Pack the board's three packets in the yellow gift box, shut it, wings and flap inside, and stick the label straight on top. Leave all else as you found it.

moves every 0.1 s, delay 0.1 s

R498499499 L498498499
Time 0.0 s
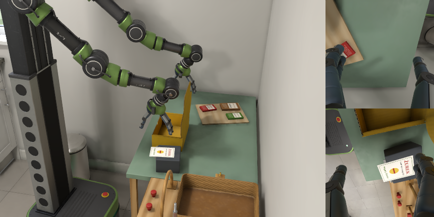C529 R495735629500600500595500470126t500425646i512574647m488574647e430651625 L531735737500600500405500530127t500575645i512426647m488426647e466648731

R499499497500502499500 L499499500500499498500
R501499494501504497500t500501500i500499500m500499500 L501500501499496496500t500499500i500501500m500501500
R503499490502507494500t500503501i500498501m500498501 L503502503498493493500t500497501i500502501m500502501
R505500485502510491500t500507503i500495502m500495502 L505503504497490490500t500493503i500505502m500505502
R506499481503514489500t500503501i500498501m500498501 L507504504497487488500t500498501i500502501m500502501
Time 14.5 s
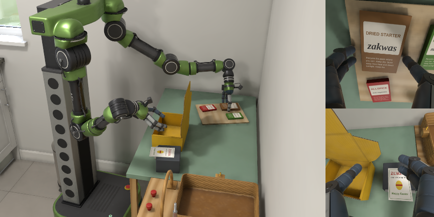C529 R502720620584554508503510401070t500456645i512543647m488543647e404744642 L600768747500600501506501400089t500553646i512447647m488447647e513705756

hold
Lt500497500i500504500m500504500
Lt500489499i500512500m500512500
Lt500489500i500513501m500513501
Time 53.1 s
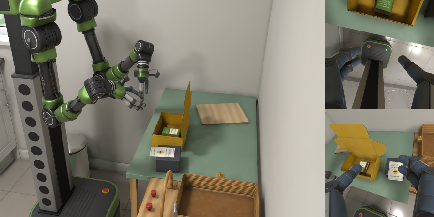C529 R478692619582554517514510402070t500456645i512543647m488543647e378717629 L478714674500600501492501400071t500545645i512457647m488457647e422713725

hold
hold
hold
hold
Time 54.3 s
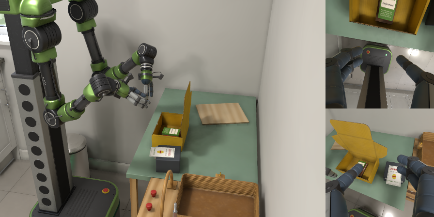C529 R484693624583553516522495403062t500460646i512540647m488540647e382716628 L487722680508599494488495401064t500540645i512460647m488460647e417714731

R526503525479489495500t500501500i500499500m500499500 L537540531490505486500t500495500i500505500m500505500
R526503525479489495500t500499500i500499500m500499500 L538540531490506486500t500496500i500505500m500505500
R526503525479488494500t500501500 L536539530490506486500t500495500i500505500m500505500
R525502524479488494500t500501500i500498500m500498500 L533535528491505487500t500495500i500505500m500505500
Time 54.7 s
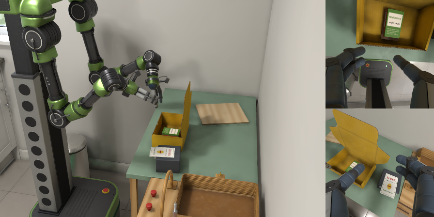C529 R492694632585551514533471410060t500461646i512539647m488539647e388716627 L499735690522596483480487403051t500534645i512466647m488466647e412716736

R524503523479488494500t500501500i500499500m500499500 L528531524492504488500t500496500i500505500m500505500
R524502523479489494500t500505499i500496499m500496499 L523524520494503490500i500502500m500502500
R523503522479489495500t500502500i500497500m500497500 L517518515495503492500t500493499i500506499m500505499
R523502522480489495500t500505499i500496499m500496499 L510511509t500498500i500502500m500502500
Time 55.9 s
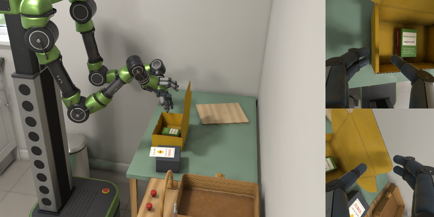C529 R516697654589543515546416471047t500468645i512532647m488532647e407711634 L510747699535589471472481406040t500529645i512473647m488472647e411716738

R516502515484491495500t500501500i500499500m500499500
R512501512487493497500t500499500
R509500509490495498500
R505500506494497498500
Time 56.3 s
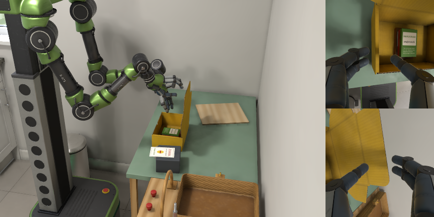C529 R521698659589542516544411487045t500469645i512531646m488531646e410710637 L510747699535589471472481406040t500529645i512473647m488472647e411716738

hold
R500500501
hold
hold
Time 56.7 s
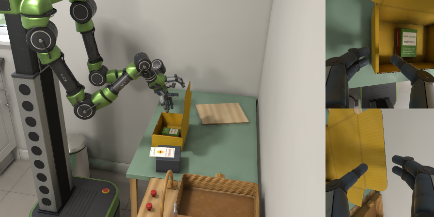C529 R522698660590541516543410491046t500468645i512531647m488531647e410710637 L510747699535589471472481406040t500529645i512473647m488472647e411716738

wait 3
L499499499
hold
hold
L499505500t500498500i500502500m500502500
L499512500t500493499i500505499m500506499
L498518500t500496500i500504500m500504500
R500500500500500501500 L498521500t500495499i500504499m500504499
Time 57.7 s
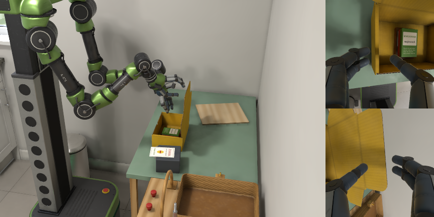C529 R522698660590541516543410491046t500468645i512531647m488531647e410710637 L510749699535589471472481406034t500526645i512475646m488475646e411716738

R507501501501500503500t500504500i500497500m500497500 L499520500t500499501i500502501m500502501
R515504502501500505500t500502500i500498500m500498500 L499518500t500497500i500502500m500503500
R522506503502500507500t500505499i500496499m500496499 L499512500t500491497i500507498m500507498
R523508504502500508500t500503500i500497500m500497500 Lt500496500i500505500m500505500
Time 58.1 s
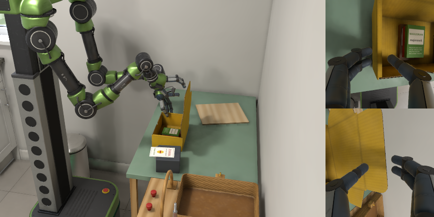C529 R526700660588545517547412490041t500471645i512529646m488529646e415708638 L510756699535589471472481406025t500521644i512479646m488479646e410716738

R517509504502500507500t500503500 Lt500497501
R509510503501500505500t500508498i500494499m500494499 Li500502501m500502501
R501511502t500504500i500496500m500496500 Lt500497501i500504501m500504501
R497511501t500503500i500496500m500496500 Lt500496500i500504500m500505500
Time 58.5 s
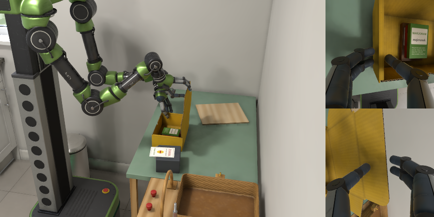C529 R531703662585550517553416489030t500477644i512524646m488524646e420705638 L510757699535589471472481406017t500518645i512484647m488483647e410716738

R494510501t500502502i500497501m500497501 Lt500495500i500505500m500505500
R492507501t500503501i500492501m500493501 Lt500495500i500506500m500506500
R491505502500500498500t500504500i500495500m500496500 Lt500495500m500501500
R490504502499500497500t500505500i500494500m500495500 Lt500499499i500502499m500502499
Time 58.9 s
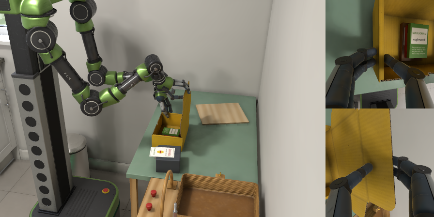C529 R529706662584551517553416489024t500479646i512520647m488520647e417707638 L510757699535589471472481406009t500513646i512488647m488488647e410716738

R489506502499500494500t500505500i500499500m500494500 Lt500492496i500506497m500507497
R488506502498500491500t500499500 Lt500485492i500512494m500513494
R487509502497500488500t500499500i500499499m500494500 L499499500t500482491i500515493m500515493
R488510502497500486500t500505498i500494498m500496498 Lm500514494
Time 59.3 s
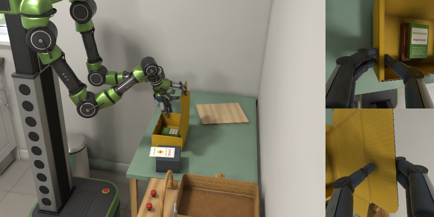C529 R526708663588544517545411491018t500482645i512519647m488515647e410710638 L510757699535589471472481406006t500511644i512489646m488489646e410716738

R488513502496500483500t500514495i500488496m500492496
R489515502495500480500t500520492i500484495m500487494
R490518501494500477500t500518492i500484495m500487495
R492518500494500475500t500513494i500486495
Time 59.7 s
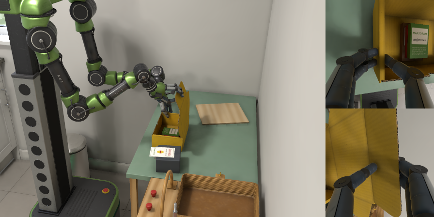C529 R523711663594529515530405494004t500491643i512514645m488509644e397714636 L510757699535589471472481406005t500511644i512489646m488489646e410716738

R494519500494500474500i500486495
R496520499494500473500t500508497m500491497
R498523499494500474500t500506498i500485494m500490496
R499524498494500475500t500504499i500484493m500488495
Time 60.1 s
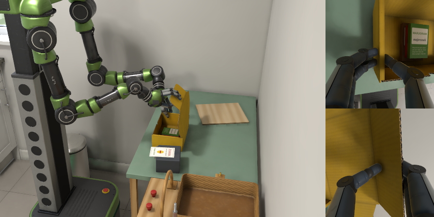C529 R522716664599498514498400500000t500497640i512514646m488510645e385716633 L510757699535589471472481406005t500511644i512489646m488489646e410716738

R501525498494500477500t500502500i500483493m500487494
R503524498495500480500m500486494
R503521498496500484500i500486495
R502517498497499488500t500504498i500488495
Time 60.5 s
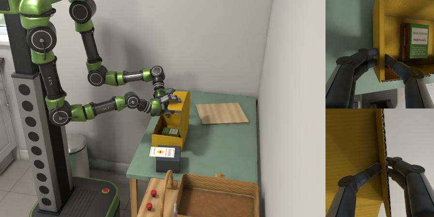C529 R523721663596475515474404505000t500495642i512510645m488511646e382716633 L510757699535589471472481406005t500511644i512489646m488489646e410716738

Rt500505497i500490495m500485493
Rt500506497
R499507499
Ri500490496
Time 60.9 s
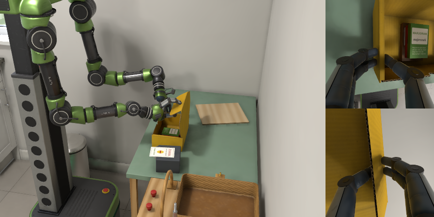C529 R523722663594469516467406506000t500494642i512510645m488512646e382716633 L510757699535589471472481406005t500511644i512489646m488489646e410716738

hold
Rm500483492
hold
Rt500505497
R499505499500501503500
R498503499501501506500
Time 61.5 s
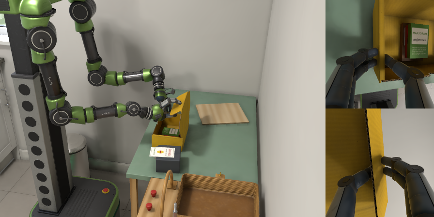C529 R523722663594468516467406506000t500494642i512510645m488512646e382716633 L510757699535589471472481406005t500511644i512489646m488489646e410716738

R496499499502501510500t500503499i500495498m500491497
R495495499503500514500t500501500i500501500m500500501
R494491500504500517500t500499500i500502500m500502500
R494487500505500520500t500497500i500503500m500503500
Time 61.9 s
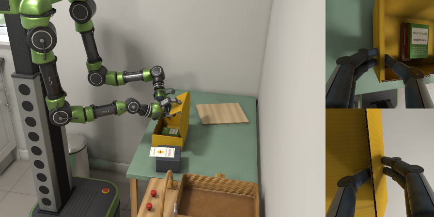C529 R523721663596478515477403505002t500494642i512512646m488513647e382717633 L510757699535589471472481406005t500511644i512489646m488489646e410716738

R494483501505500522500t500499500i500499499m500499499 Lt500491496i500507497m500507497
R495480501505499524500t500498500i500499499m500500499 Lt500501500i500501500m500501500
R497479501505499524500t500490501i500506499m500507499 Lt500502500i500499500m500499500
R499479501505499523500t500486502i500510500m500508500 Lt500502500i500497500m500497500
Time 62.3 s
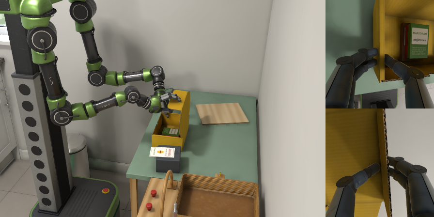C529 R521717663599501514501400500006t500492642i512515646m488515646e386716634 L510757699535589471472481406008t500513645i512489646m488489646e410716738

R496480500505500521500t500488502i500509501 Lt500500499i500499500m500499500
R490482499504500517500t500489502i500507501m500507501 Lt500501500i500498500m500498500
R480483497503500513500t500490501i500506501m500507501 Lt500511500i500489500m500489500
R470484497502500508500 Lt500513500
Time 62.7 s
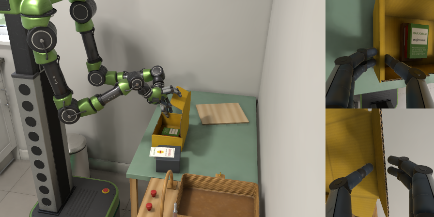C529 R520712663596523515524403495031t500476645i512525646m488524646e393715635 L510757699535589471472481406012t500515645i512486646m488486646e410716738

R464487492503501506500t500493500i500506500m500506500 Lt500509500
R463491486506502504500i500504500
R467496476511504504500t500495500i500505500m500506500 Lt500500501
R471502466516506504500m500504500
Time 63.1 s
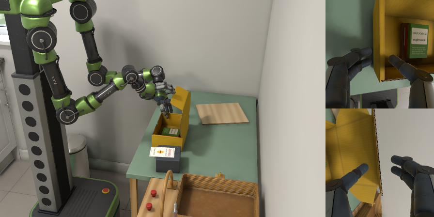C529 R509708660594529515531405491045t500468645i512530646m488530647e386716633 L510757699535589471472481406033t500526645i512476646m488477646e410716738

R474507459519507504500t500495500i500505500m500505500 L500495499t500502500i500498500m500497500
R476509456522508504500 L500486500t500502500
R479510456523509504500t500495500i500505500m500505500 L502476502500500498500t500505500i500495500m500495500
R484510459523509505500 L506469507499501495500
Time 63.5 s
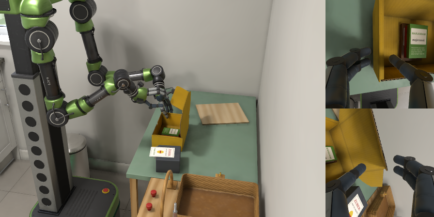C529 R501710647594531514534411469055t500463645i512535646m488535647e377717631 L510755699535589471472481406036t500527645i512475646m488474646e410716738

R490511462522509505500t500497500i500504500m500504500 L513468515498502490500t500506500i500493500m500493500
R496513465522509505500 L521472523497504485500t500505500
R502515468523509504500t500497500i500503500m500503500 L527477529496505480500t500507500i500492500m500493500
R507516471523509504500m500502500 L530480532496505478500
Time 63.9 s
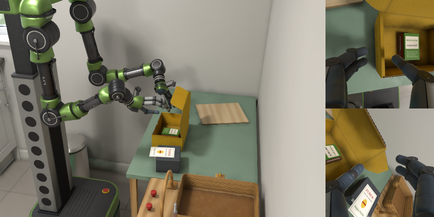C529 R499715634593534513535427442062t500460645i512539646m488539647e375717631 L516744705546583468466483408051t500534645i512467646m488467646e411716739

R510515472523509504500t500497500i500502500m500502500 L530481533496505476500t500507500i500493500m500493500
R512515473522509505500 L530482533496506476500
R512516473523510505500t500498500i500502500m500502500 L529483532495506476500t500506500i500494500m500494500
R513516474523509505500i500502500m500502500 L528484530495506476500
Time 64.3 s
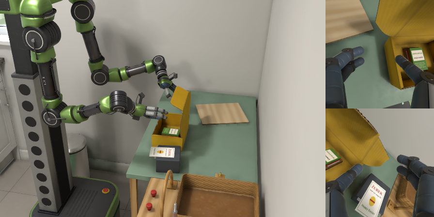C529 R502719626593535513532443424066t500457645i512541646m488541647e379717630 L525739715562569462457488410063t500540645i512461646m488461646e414715741

R512516474523509505500t500498500i500503500m500503500 L525485528495505477500t500505500i500495500m500495500
R513516474522509504500m500502500 L523486525496504479500
R512516474522509504500t500498500i500503500m500502500 L518488521497504482500t500503500i500496500m500496500
R512516474522509504500i500502500 L515490516498503486500t500502500
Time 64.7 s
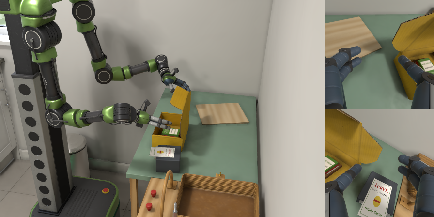C529 R507725618592538513526467409071t500456645i512543646m488543647e383716627 L534734723574550455450496414073t500545645i512456646m488456646e418714744

R511514475521509505500t500498500i500502500m500502500 L509493511498502490500
R510513478519508504500 L505496506
R509511482516506503500m500502500
R506509486513505502500i500501500
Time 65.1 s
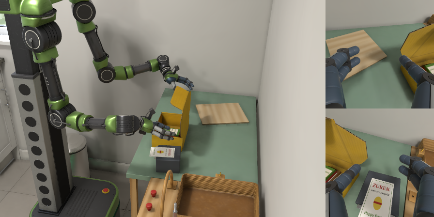C529 R511730609591540513518492402074t500454645i512545646m488545647e388716624 L537732727578540452448500415076t500547645i512454646m488454646e420714745

R504505489509504502500
R502503494
hold
hold
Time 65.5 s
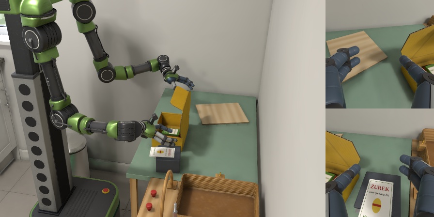C529 R513732607590541514515500401075t500454645i512546646m488546647e389715623 L538731727578540452448500415076t500547645i512454646m488454646e420714745

hold
hold
hold
R499499501
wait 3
R504500508500497498500 L500500491500502499500
R509501517500495496500 L500501481499505497500
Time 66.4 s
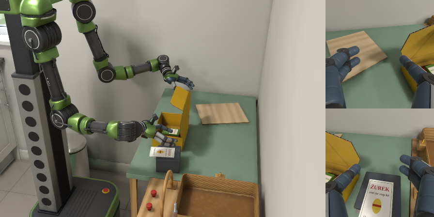C529 R513732607590540514515500401075t500454645i512546646m488546647e390715623 L538732727578540452447500415076t500547645i512454646m488454646e420714745

R516502527499491494500 L501502468498508495500
R520502535499489493500 L502502459498510493500
R523502538499489493500 L503503454498511493500
R522502540500490493500 L502502454498510494500
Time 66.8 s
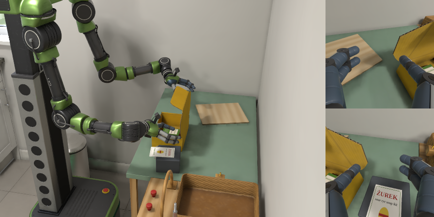C529 R518732616591535522524498403075t500454645i512546646m488546647e394715623 L538732717576535445441502420076t500547645i512454646m488454646e422713744

R521500538500493495500 L502501456498507495500
R518500535t500501500i500499500m500499500 L501499460t500499500i500501500m500501500
R513498530500501498500 L499499465499500498500
R508499525500505499500t500503500i500496500m500496500 L497499472499495500500t500497500i500504500m500504500
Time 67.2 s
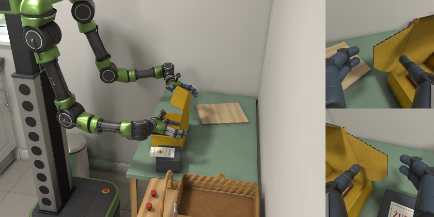C529 R526733629591530528531497405074t500454645i512545646m488545647e398714624 L540733701573530439435504424075t500546645i512454646m488455646e424713741

R501499518501512499500t500506500i500496500m500496500 L494500482499489500500t500494500i500505500m500505500
R496500512501517500500t500504500 L491499490499483500500t500497500i500503500m500503500
R492500508502521499500t500504500i500497500m500497500 L488500495498479500500t500496500i500503500m500503500
R490499507502524499500t500510499i500491499m500491499 L487499497498476500500t500490499i500509500m500508500
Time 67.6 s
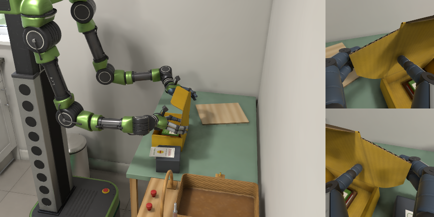C529 R526733634594530514515497401066t500459645i512542646m488542647e391715627 L538733697581530450447502415067t500542645i512458646m488458646e415715739

R489500507502525499500t500501500i500499500m500499500 L488500498498475500500t500499500i500501500m500501500
R490500507502525499500t500508500i500494500m500494500 L488500497498475500500t500493499i500505500m500506500
R491500508501525499500t500514498i500489499m500488499 L489500496498475500500t500487498i500511499m500512499
R493500508501524499500t500520496i500484498m500483498 L489500495498476500500t500480496i500516498m500517498
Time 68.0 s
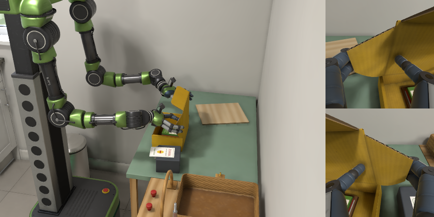C529 R523733635595530488488499401053t500467645i512537646m488538646e381716630 L535733696592530474473501404055t500534644i512462646m488461646e403717738

R494500508502521499500 L490500495498478500500t500485496
R495499509502518499500t500514496i500484497m500482497 L491500495499482500500t500485496i500517497m500519497
R494499510502513500500t500488504i500503502m500500502 L491499494499486500500t500511504i500498502m500500502
R493499513501509501500t500492505i500504503 L489500492499490501500t500508505i500496502m500497502
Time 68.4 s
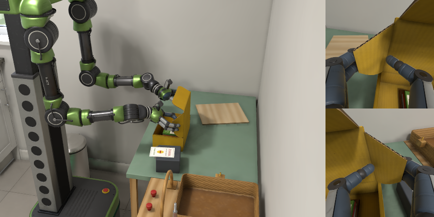C529 R521733637591530470468501405022t500484641i512523644m488525645e378717631 L533733696595530492492499400023t500516641i512477644m488475645e397717739

R491499516501505502500t500490504i500505503m500502502 L485499489499494502500t500510504i500495503m500498502
R489498518501503503500t500501501i500497501m500499500 L482498488500498503500t500499501i500499501m500501500
R488496518502500504500t500504499i500495499m500494499 L481497488500500504500t500495499i500505499m500506499
R489496516502499504500t500511497i500491498m500490498 L483496490500502505500t500489496i500510497m500511497
